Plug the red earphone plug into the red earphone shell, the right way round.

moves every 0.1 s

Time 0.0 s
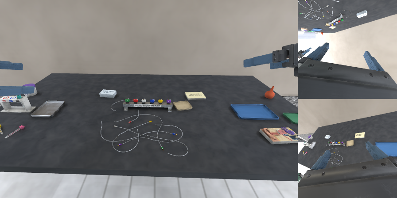C531 R580538359460545580592518536110e690576251 L411547358565532569438470572110e341643282

R500499499 L500499499
R500497499 L500497499
R500492499e499495502 L500492499e500493500
R501485499e499488501 L500485498e500486500
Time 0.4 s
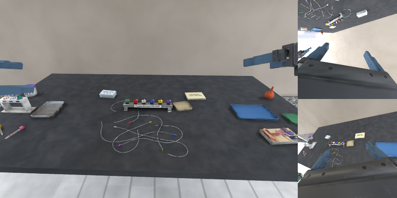C531 R580538359460545580592518536110e689577251 L411546358565532569438470572110e341644282

R501478498e499482501 L500479498e500480500
R500475498e499480504 L501475498e498476502
R500473499e499479505 L500472499e497473503
R500474499e499479504 L500474499e498475502
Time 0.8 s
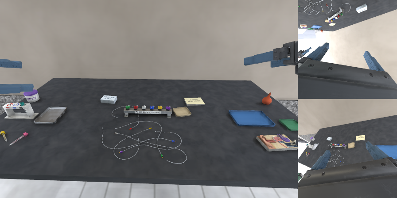C531 R580537359460545580592518536110e689577251 L411545358565532569438470572110e340643283

R500476499e499480503 L500476499e499477501
R500477499e499480502 L500477499e500478500
R501477499e499480502 L500477499e501478500
R501477498e499480502 L500477498e500478500
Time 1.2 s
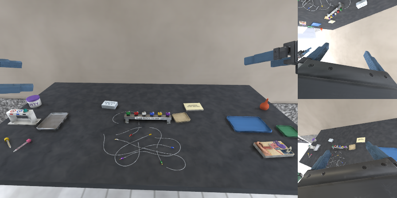C531 R580537359460545580592518536110e689576252 L411545358565532569438470572110e340641283

R500477498e499480502 L501477498e499478501
R500478498e499482503 L500478499e500479501
R500479499e499482502 L500479499e501480500
R500477499e499480502 L500476499e500477500
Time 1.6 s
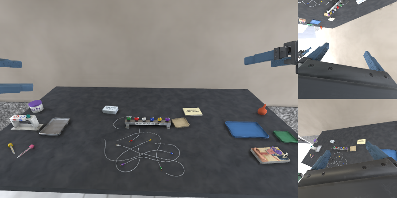C531 R580537358460545580592518536110e689576251 L411545358565532569438470572110e340641283

R500476499e499479502 L500477498e500478500
R500479498e499481501 L500480498e501481499
R501486498e500485499 L500486499e504487497
Re500494499
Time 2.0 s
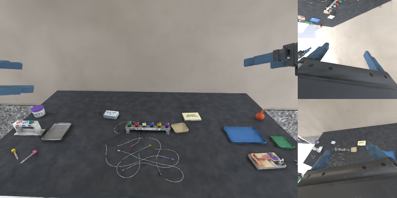C531 R580538358460545580592518536110e690577251 L411547358565532569438470572110e341643282

hold
L501499498
hold
hold
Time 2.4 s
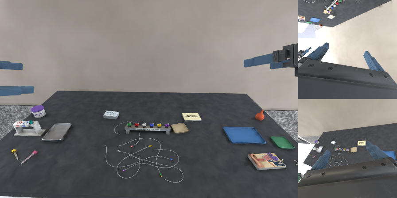C531 R580538358460545580592518536110e690576250 L411547358565532569438470572110e341643282

L500498498514507515500
L500498498527514530500
L500498499533517536500
L502500500532516535500
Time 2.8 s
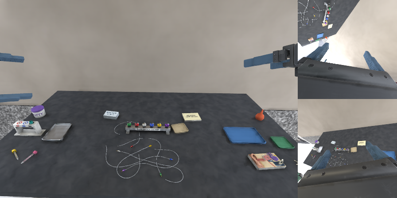C531 R580538358460545580592518536110e690576250 L411546358565532569472426561110e341643282

L512510504520512529500
L524519509507508522495
L530524511501505518500
L531526512499505518490
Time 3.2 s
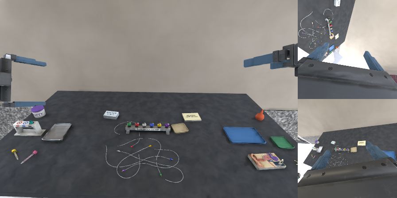C531 R580538358460545580592518536110e690576250 L421555362561544566505415552110e337637282

L531526511499506518500
L530525511498507517482
L529526511498507517500
L528525510498508517492e482454517
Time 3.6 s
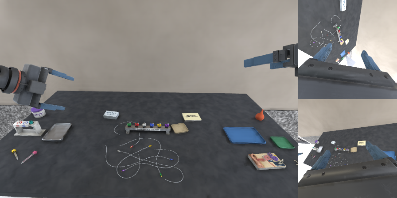C531 R580538358460545580592518536110e690576250 L434567367554560559531421552084e328622285

L527525509498508517500e486453521
L526524509498509517491e487448523
L523523509497509515500e501471531
L521521508497508514490e518499540
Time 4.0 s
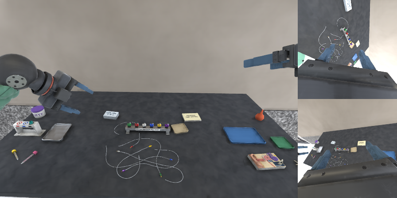C531 R580538358460545580592518536110e690576250 L444578372545574550555433549066e324604294

L522522507497509514500e527511545
L522522507496510515490
L522522507496511515500
R500498498 L521521507496511514491
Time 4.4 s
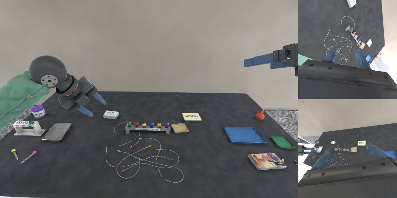C531 R580538358460546580592518535110e689576250 L453587375534585541575449542046e334607311

L520522506495512514500
L519522505494512514492e523496533
L518521506494512514500e520489531
L517520505494513513493e516483528
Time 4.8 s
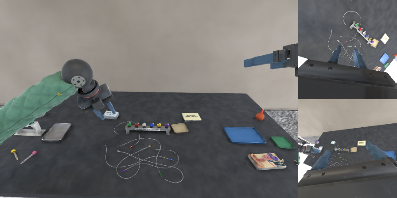C531 R580538358460545580592518535110e689576250 L461597377522593528590469531031e343606324

L517521504493513512500e516483527
L515520505493513512495e517484526
L514520504493513511500e519486525
L514519504492513511497e519486525
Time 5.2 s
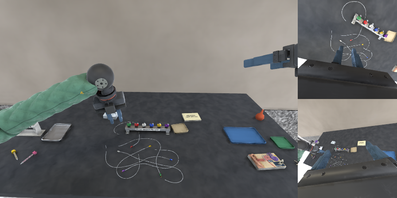C531 R580538358460545580592518536110e689576250 L468607379510598515598488515023e350598334

L512519503492513510500e519486523
L512518503491513510500e520486523
L510518502491513509500e520486521
L510517502490514509500e520486521
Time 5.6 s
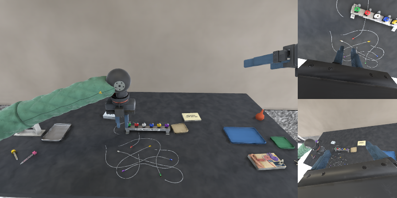C531 R580539358460545580592518536110e689576249 L473615381496600502600504496023e357592343

L508517502490513508500e521486520
L508518502490514508500e521485520
R499498499 L507517501489513507500e521485519
L507515501489513507500e523485519
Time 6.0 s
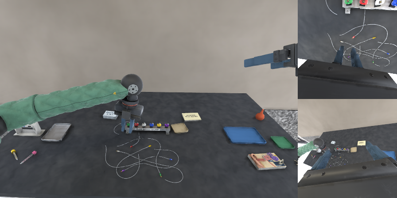C531 R580538358460545580592518536110e689576249 L476623382484598488596513475023e365584351

L506515501488513507500e522485518
L505516500488513506500e522484517
L504516500487513505500e522485516
L503514500487512505500e524486516
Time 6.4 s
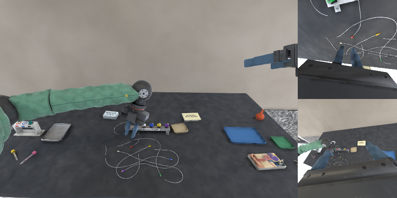C531 R580538358460545580592518536110e689576249 L479629382473593476589515457023e373578357

L502514499487512505500e524488515
L502514499486512504500e526489515
L501514498486512504500e525488514
L500513498485511504500e527489514
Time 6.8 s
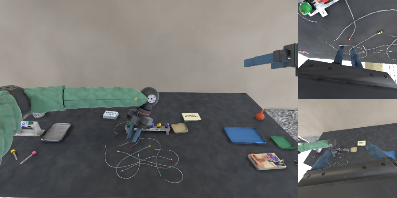C531 R580538357460545580592518536110e689576249 L480637382459583463578510438023e382571362

L499511498487510503500e524488512
L499510499488509502500e523487511
L499507499491506501500e520490509
L499504499493504501500e516492507
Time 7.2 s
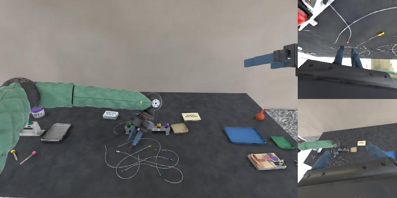C531 R580538357460545580592518536110e689576249 L480641382452575454570501429023e390566366

L498502499e510498504
L499500499499501500500e508502503
Le505500502
L499500498
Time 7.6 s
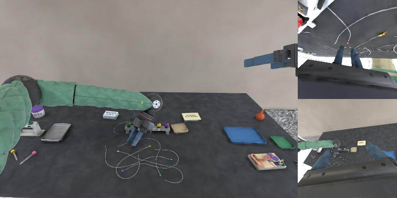C531 R579538357460545580592518536110e689575249 L479641382452574454569500428023e391564367

hold
hold
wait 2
L498498499
hold
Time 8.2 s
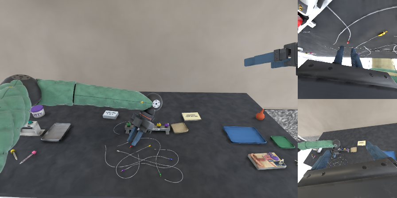C531 R579538357460545580592518536110e689575250 L479641381452574454569500428023e391563367

L498498499
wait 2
L499499499500500500492
L498502499
L497504498e505497502
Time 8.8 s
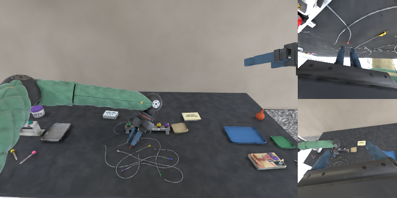C531 R580538357460545580592518536110e689575250 L479641381451574454569500428015e391564367

L497505498e507495503
Re499502502 L497503499e506494504
L497505499e507495503
L498503499e508492503
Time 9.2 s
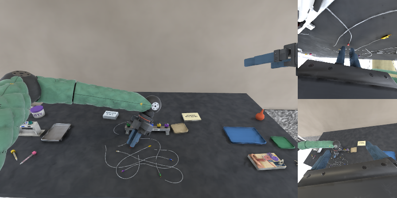C531 R580538357460545580592518536110e689575249 L478644381451574454569500428015e392560367

L498504498500501500500e509496504
L499501499e509493503
L499502499e508495503
L499501500e508499503
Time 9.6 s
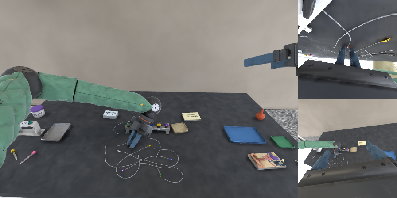C531 R579538357460545580592518536110e689576249 L478645381451574454568500427015e393557368

L499500500e505501502
L499503498e505505502
L499501499e506503502
L499501499
